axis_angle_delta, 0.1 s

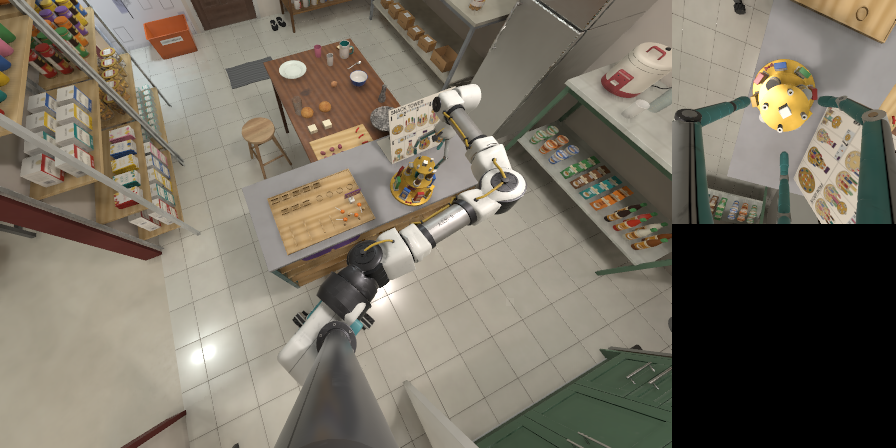R 119 -839 286, 1 1 -100, 81 -58 0, 115, tips 0 -64 199, 56 32 200, -55 32 199. Base. Head -50 68. Camera 9 -58 1119, 24 -28 -93, -76 -65 0

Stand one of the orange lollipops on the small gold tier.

position: 0.1 0.1 0.0; gripper: 11.6; thumb: 0.0 0.0 0.0; index: 0.0 0.0 0.0; middle: 0.0 0.0 0.0
base: -0.1 -0.1 -0.4
head: 0.1 0.0
